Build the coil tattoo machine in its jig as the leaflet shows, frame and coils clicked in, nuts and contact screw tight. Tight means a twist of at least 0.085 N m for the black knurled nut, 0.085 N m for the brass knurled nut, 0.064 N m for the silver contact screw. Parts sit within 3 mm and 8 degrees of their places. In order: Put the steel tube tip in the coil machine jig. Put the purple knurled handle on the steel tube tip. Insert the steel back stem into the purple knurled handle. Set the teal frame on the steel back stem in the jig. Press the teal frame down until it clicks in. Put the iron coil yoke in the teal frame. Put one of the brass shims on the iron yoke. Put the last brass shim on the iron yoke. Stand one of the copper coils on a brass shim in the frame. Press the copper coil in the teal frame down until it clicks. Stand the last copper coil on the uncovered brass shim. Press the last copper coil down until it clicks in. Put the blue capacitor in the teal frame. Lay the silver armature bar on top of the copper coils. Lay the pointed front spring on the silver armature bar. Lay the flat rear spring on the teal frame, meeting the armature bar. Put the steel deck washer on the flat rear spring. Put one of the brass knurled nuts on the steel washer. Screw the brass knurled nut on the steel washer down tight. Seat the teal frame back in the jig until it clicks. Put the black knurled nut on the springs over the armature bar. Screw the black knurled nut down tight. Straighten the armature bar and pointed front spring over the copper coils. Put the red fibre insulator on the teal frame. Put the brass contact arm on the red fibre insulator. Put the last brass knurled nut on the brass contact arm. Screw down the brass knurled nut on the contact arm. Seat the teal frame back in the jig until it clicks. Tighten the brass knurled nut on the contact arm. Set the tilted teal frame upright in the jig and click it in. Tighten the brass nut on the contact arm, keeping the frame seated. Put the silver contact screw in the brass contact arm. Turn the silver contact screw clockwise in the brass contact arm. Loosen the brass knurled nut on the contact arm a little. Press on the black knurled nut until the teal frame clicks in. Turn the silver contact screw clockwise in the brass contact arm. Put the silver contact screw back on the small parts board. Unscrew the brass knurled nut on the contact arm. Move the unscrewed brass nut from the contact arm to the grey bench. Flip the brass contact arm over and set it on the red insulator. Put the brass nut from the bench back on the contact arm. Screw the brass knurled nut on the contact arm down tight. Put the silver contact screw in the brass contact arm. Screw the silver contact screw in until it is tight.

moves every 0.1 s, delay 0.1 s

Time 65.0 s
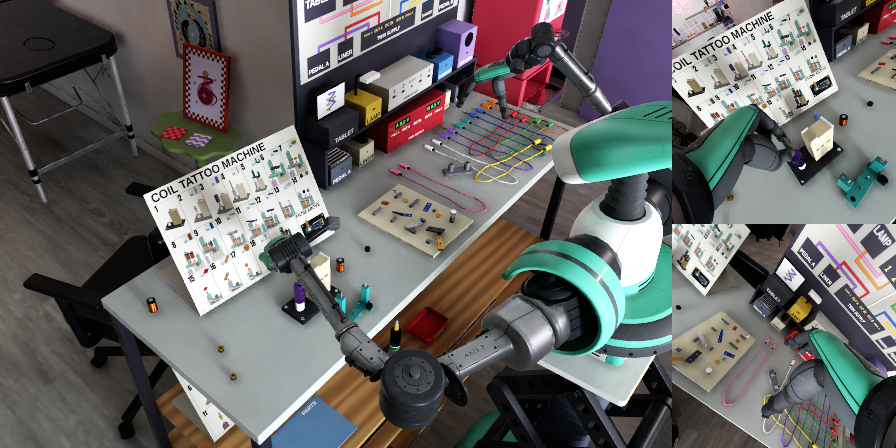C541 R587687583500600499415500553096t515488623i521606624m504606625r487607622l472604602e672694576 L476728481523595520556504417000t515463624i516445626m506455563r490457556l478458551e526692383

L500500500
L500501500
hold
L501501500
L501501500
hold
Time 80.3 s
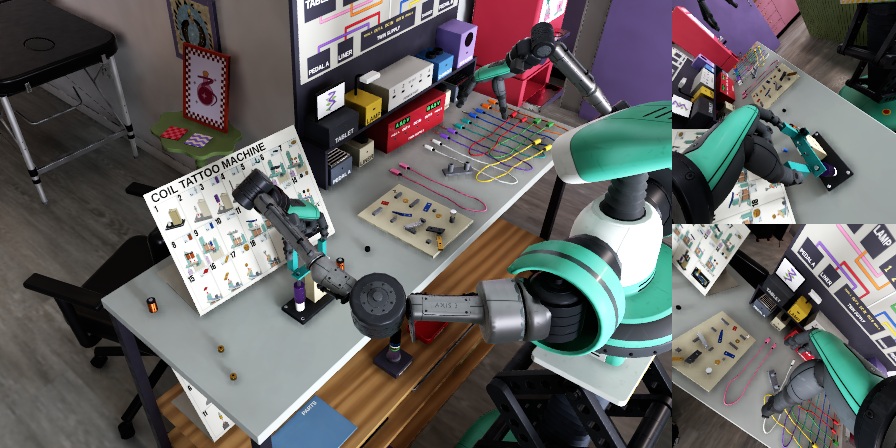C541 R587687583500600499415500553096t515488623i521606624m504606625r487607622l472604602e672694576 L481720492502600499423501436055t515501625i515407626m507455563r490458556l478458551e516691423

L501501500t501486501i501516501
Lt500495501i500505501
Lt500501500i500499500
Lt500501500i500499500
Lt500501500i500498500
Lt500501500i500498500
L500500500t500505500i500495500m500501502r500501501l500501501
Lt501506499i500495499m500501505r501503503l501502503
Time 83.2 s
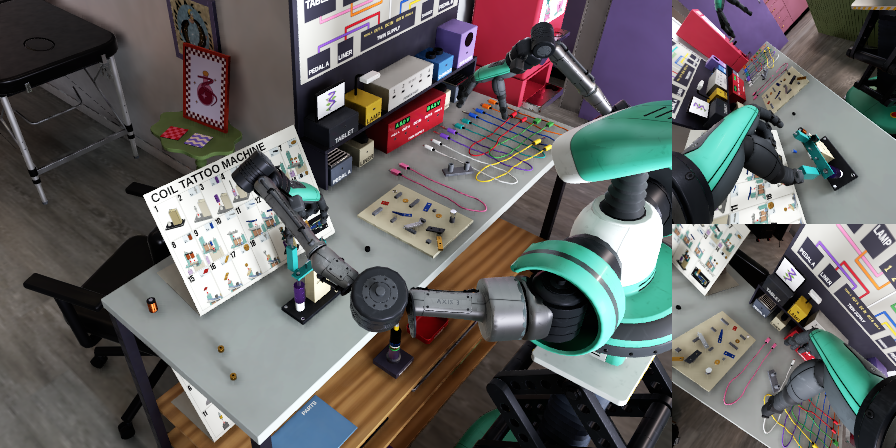C541 R587687583500600499415500553096t515488623i521606624m504606625r487607622l472604602e672694576 L481708492501600502428502431051t515498625i515408626m507457574r490459566l478461559e515687421

L501501498508483502500t500487500i500512500
L501501498508482502500t500488500i500511500
L501502498508482502500t500490500i500511500
L501501498509483502500t500491500i500512500
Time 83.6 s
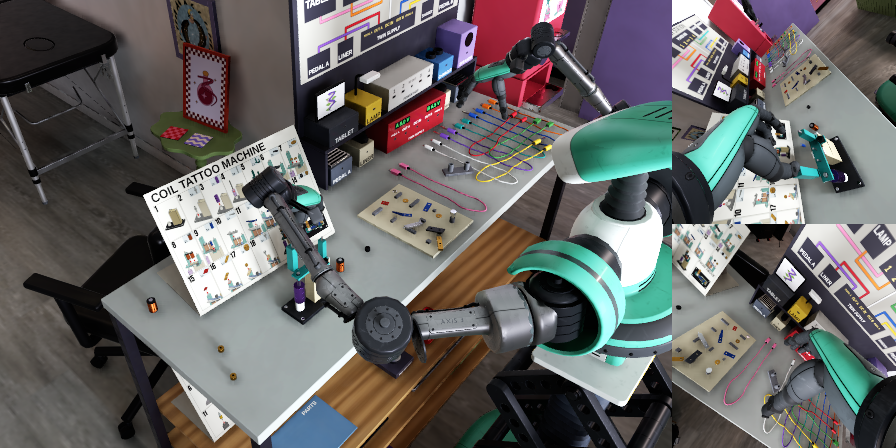C541 R587687583500600499415500553096t515488623i521606624m504606625r487607622l472604602e672694576 L481709492495599512446508416031t515485625i515422626m507457574r490459566l478461559e517691408

L501502498509483503500t499491500i500513500
L501502498509482503500t500490500i500506500
L501502498508482502500t500496500i500505500
L501502499508483502500t500496500
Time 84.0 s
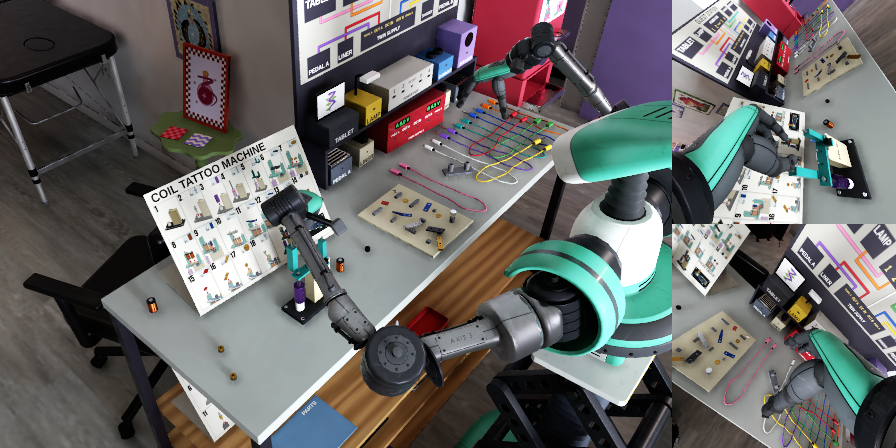C541 R587687583500600499415500553096t515488623i521606624m504606625r487607622l472604602e672694576 L481709491487597522467517407013t515474625i515435626m507457574r490459566l478461559e521693394

L501503499508483502500t500496498i501507498
L502503499509483503500t500498500i500501500
L502503498509482503500t500499500i500499500
L502503498508482503500
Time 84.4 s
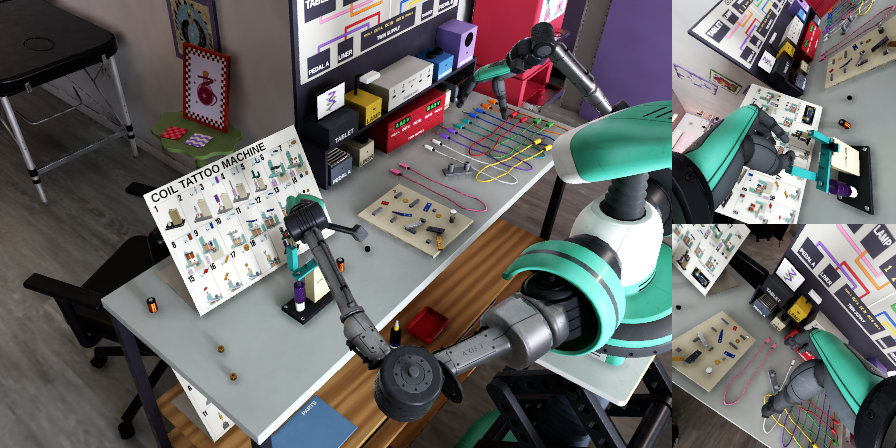C541 R587687583500600499415500553096t515488623i521606624m504606625r487607622l472604602e672694576 L482710491477593529492528404006t515469624i515439625m507457574r490459566l478461559e527691381

L501503499508483502500
L501503500508483502500
L502503500508483502500
L502503500508482503500
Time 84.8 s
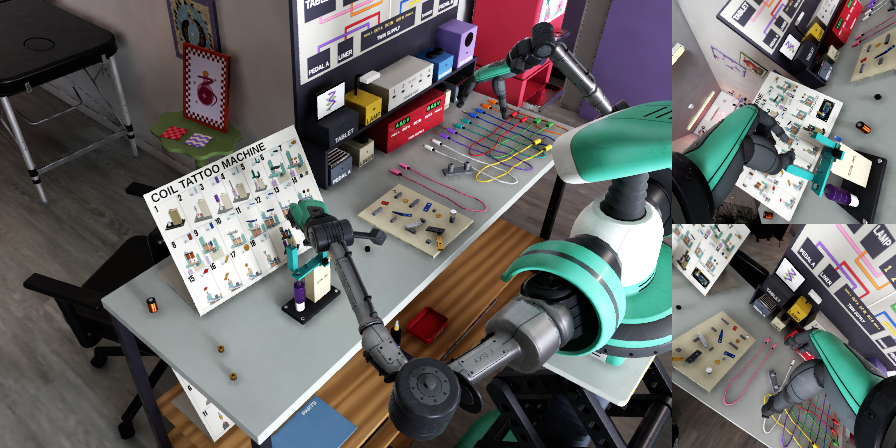C541 R587687583500600499415500553096t515488623i521606624m504606625r487607622l472604602e672694576 L482711491468589532512537408007t515469624i515438625m507457574r490459566l478461559e530689376

L502502500509482503500
L502503499509482502500
L502503500508483502500
L501505500508484502500
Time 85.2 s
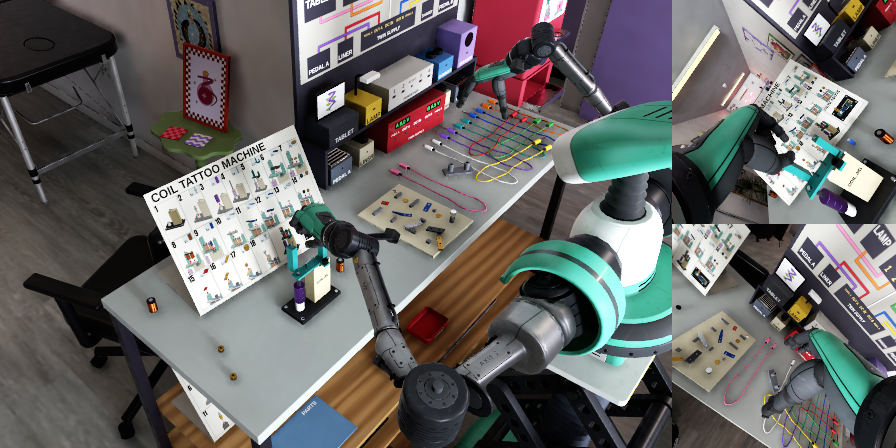C541 R587687583500600499415500553096t515488623i521606624m504606625r487607622l472604602e672694576 L482712491457584533532548418007t515469624i515438625m507457574r490459566l478461559e533688373

L501507501507485503500
L502516502505490502500
L502521502
L501517501
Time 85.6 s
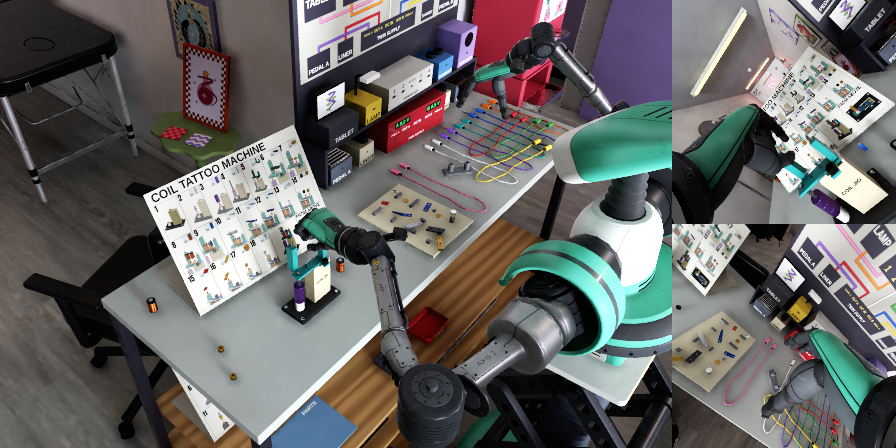C541 R587687583500600499415500553096t515488623i521606624m504606625r487607622l472604602e672694576 L483717491448579531545557431007t515469624i515438625m507457574r490459566l478461559e532691375

hold
L500501500
hold
hold
L499506499
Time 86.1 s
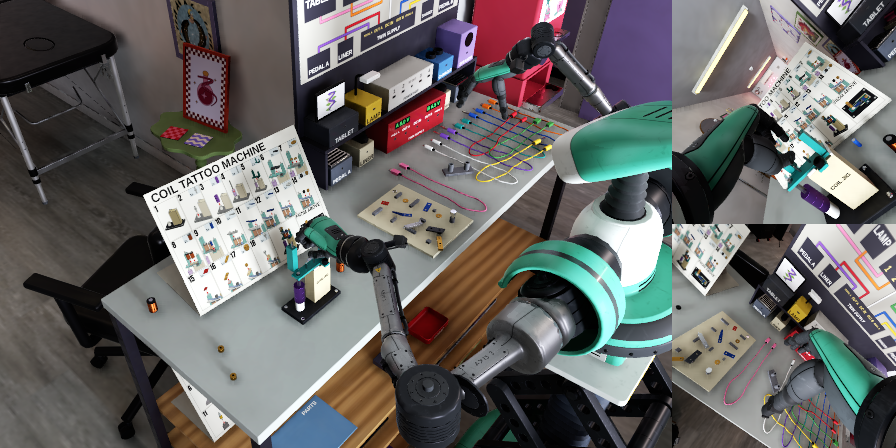C541 R587687583500600499415500553096t515488623i521606624m504606625r487607622l472604602e672694576 L483720491448579531545557431007t515469624i515438625m507457574r490459566l478461559e532691375

L499512498
L499516498
L500514499
L500509500
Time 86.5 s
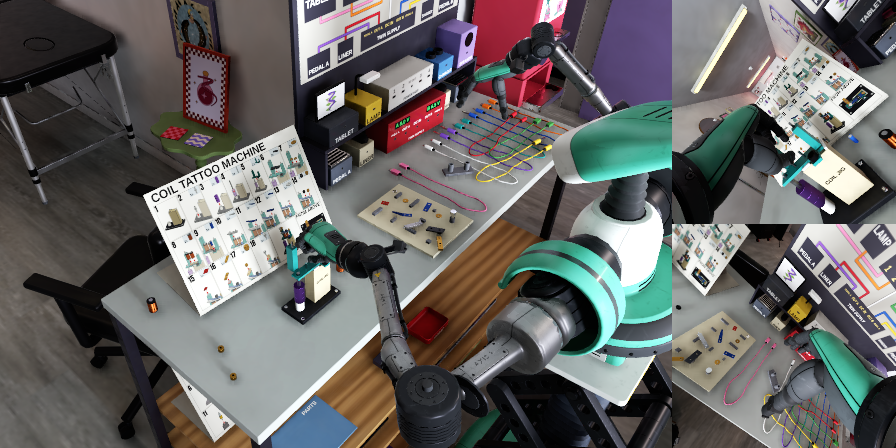C541 R587687583500600499415500553096t515488623i521606624m504606625r487607622l472604602e672694576 L483724491448579531545557431007t515469624i515438625m507457574r490459566l478461559e532692375

hold
hold
hold
L500503500t500501500
L500506500
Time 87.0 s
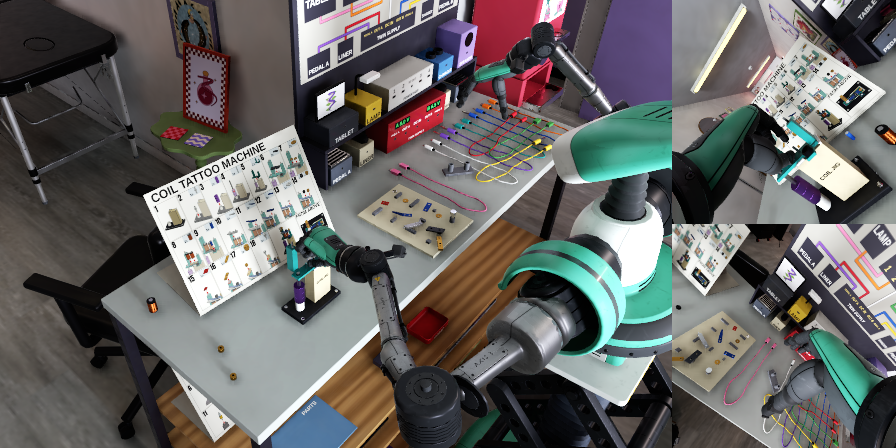C541 R587687583500600499415500553096t515488623i521606624m504606625r487607622l472604602e672694576 L483727491448579531545557431007t515469624i515438625m507457574r490459566l478461559e532692375

L500508500
L499510501t501503501
L499511501t502505501
L498513501
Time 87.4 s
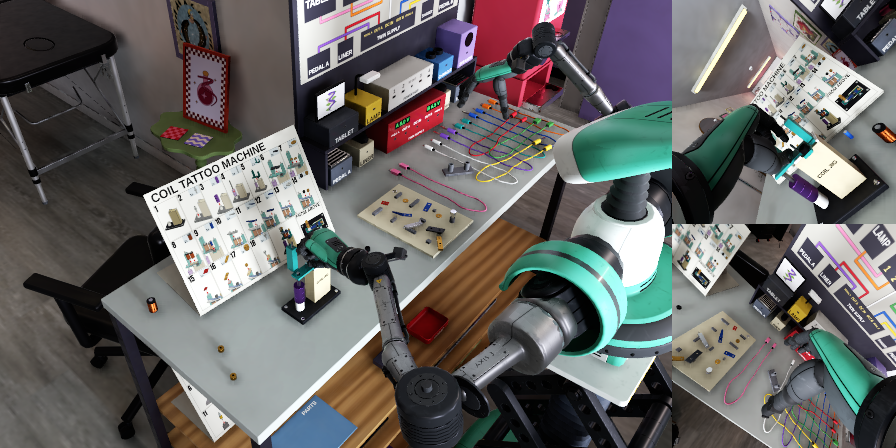C541 R587687582500600499415500553096t515488623i521606624m504606625r487607622l472604602e672694576 L483728490447579531545557431002t513464623i515438625m507457574r490459566l478461559e532693375

L497513501t504509503
L497513502t504512504
L497514502t505515505
L496515503t506518505
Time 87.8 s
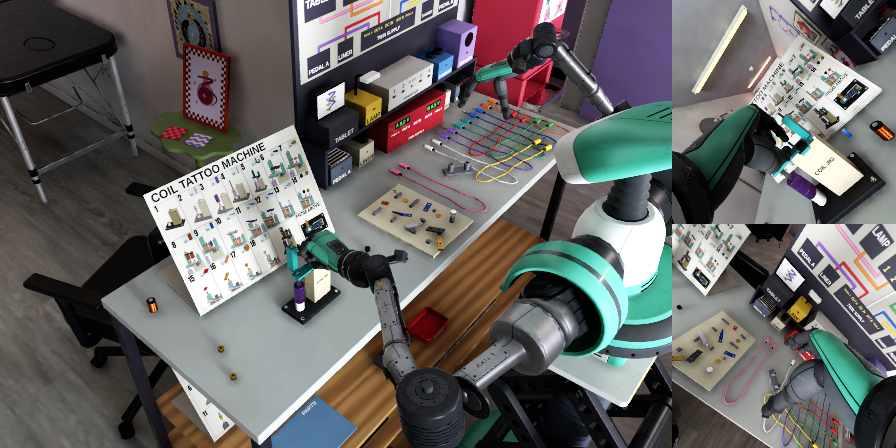C541 R588687582500600499415500553096t515488623i521606624m504606625r487607622l472604602e672694576 L484729490447579531544558431000t512459621i515438625m507457574r490459566l478461559e532693375

L496516503t507520505
Lt508523506
L495516503t509525506
L495517503t510527506
Lt511529506
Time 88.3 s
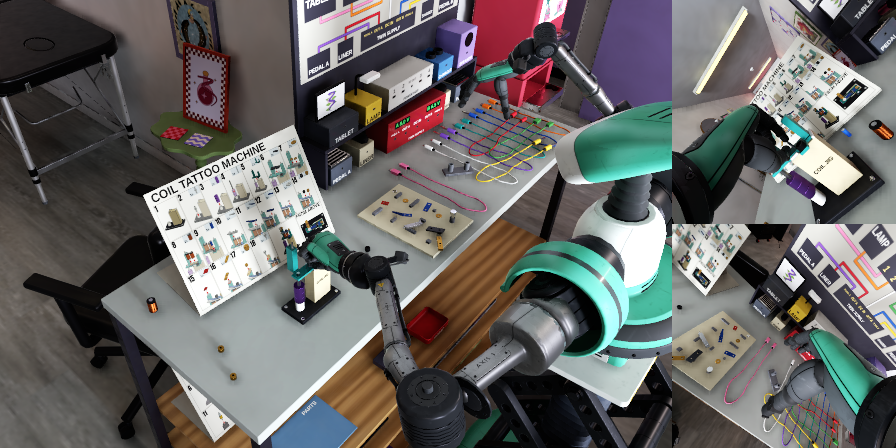C541 R588687582500600499415500553096t515488623i521606624m504606625r487607622l472604602e672694576 L484729490446578532544558431000t512459621i515438625m507457574r490459566l478461559e532693375

Lt511531506
L495518504t512533505
Lt513535505
Lt514537504
Lt515537504
Lt515539504
L496520503t516539503
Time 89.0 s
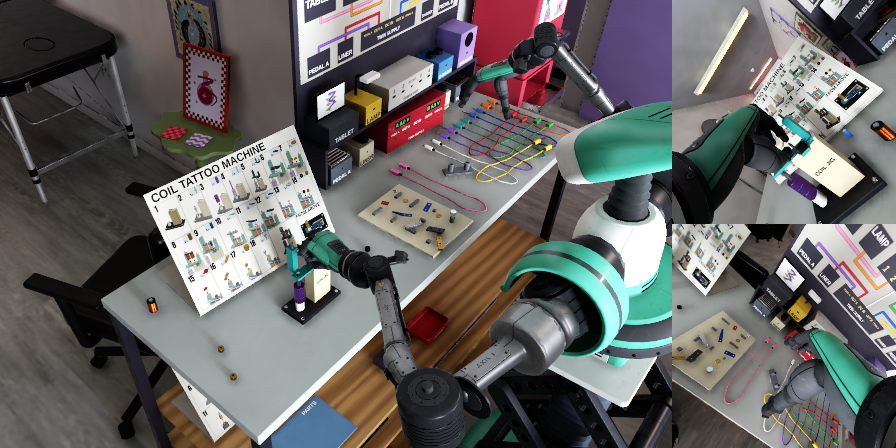C541 R588687582500600499415500553096t515488623i521606624m504606625r487607622l472604602e672694576 L483729490446578532544558432000t513461622i515438625m507457574r490459566l478461559e532693375

Lt516540503
L496517503t516541503
L496510503t517542502
L497503503
L498498503t516540501
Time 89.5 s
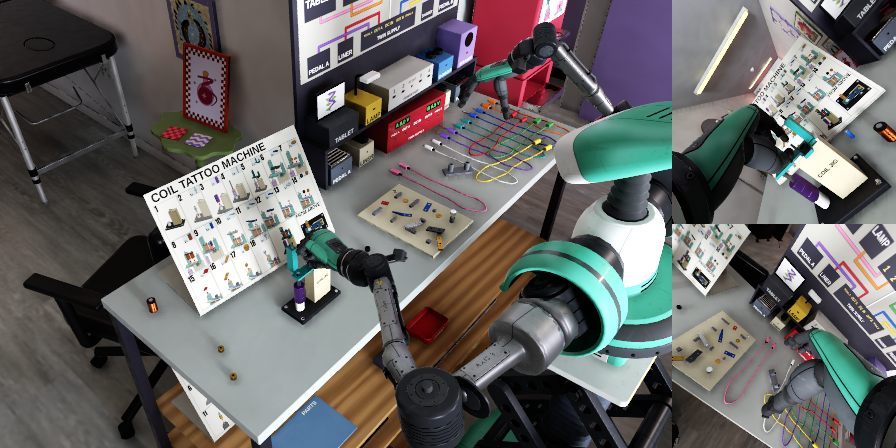C541 R587687582500600499415500553096t515488623i521606624m504606625r487607622l472604602e672694576 L482727490446578531544558431004t516466623i515438625m507457574r490459566l478461559e532693375

L501494501
L504490500
L504491499t511525499
L501495500t504510500
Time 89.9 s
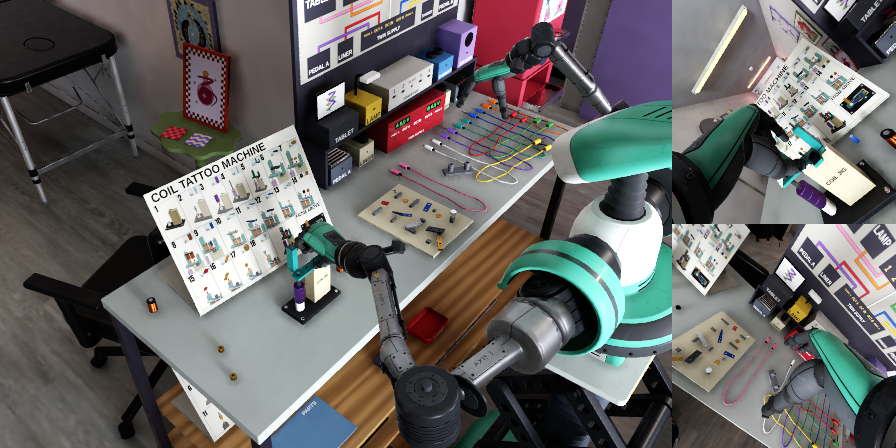C541 R587687583500600499415500553096t515488623i521606624m504606625r487607622l472604602e672694576 L483724491448579531545557431033t528495625i515438625m507457574r490459566l478461559e532692375

Lt491478501
Lt488471500
Lt490475499
Lt493487498
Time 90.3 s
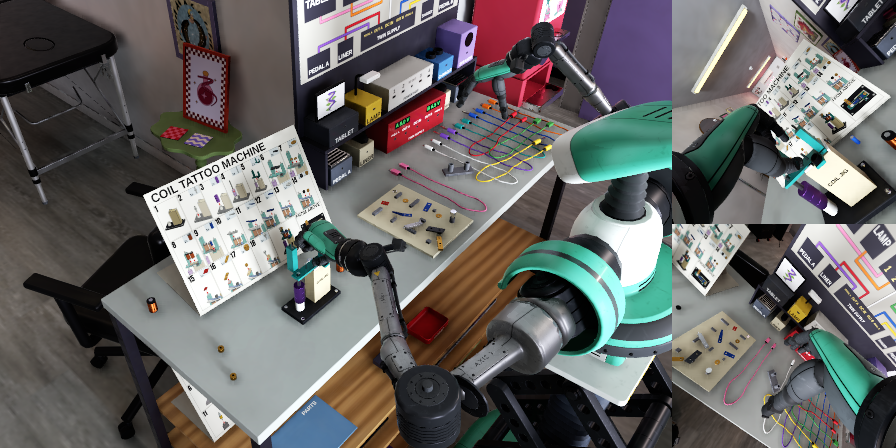C541 R587687583500600499415500553096t515488623i521606624m504606625r487607622l472604602e672694576 L482722491448579531545557431013t520475625i515438625m507457574r490459566l478461559e532692375

hold
L501495500t497504500i499494500
L500484500
L503474502500501500500i500495500
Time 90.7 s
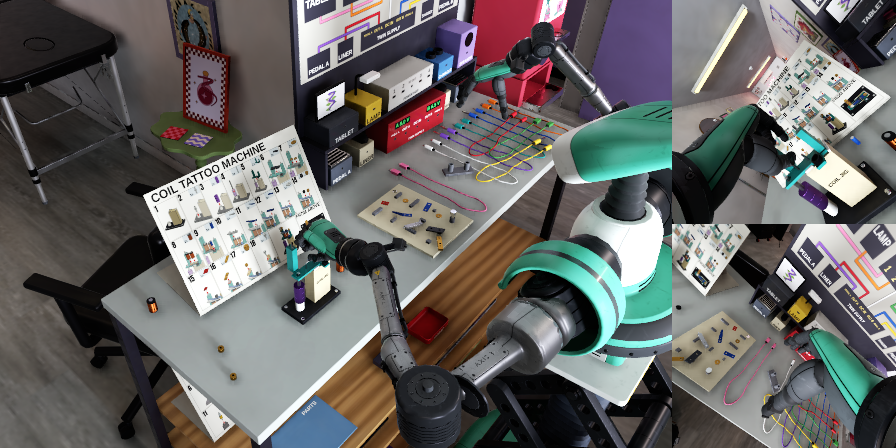C541 R587687583500600499415500553096t515488623i521606624m504606625r487607622l472604602e672694576 L483721491448579531545557431012t515472625i515435625m507457574r490459566l478461559e532692375

L510470506499503501500
L519476512496507501500i500499500
L525486516494512501500
L530495520492516501500
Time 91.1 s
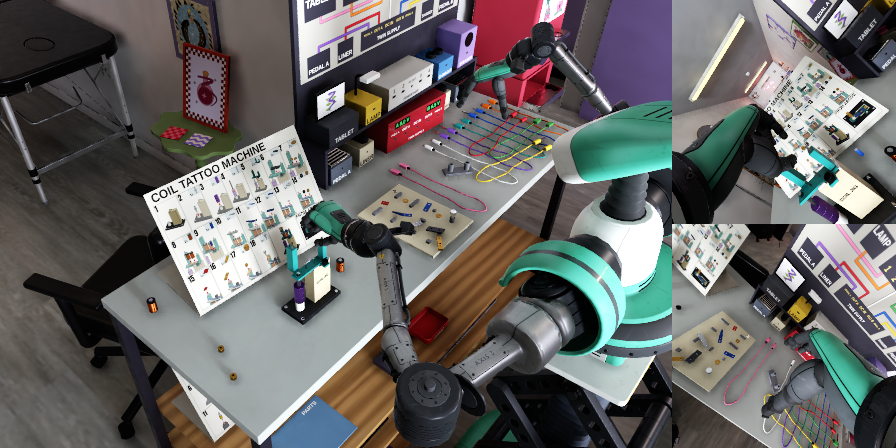C541 R587687583500600499415500553096t515488623i521606624m504606625r487607622l472604602e672694576 L487711494449580532540555426016t515475625i515432625m507457574r490459566l478461559e531691376

L533499522491517502500
L536499524491517502500
L537500524491517501500
L537499524491517501500
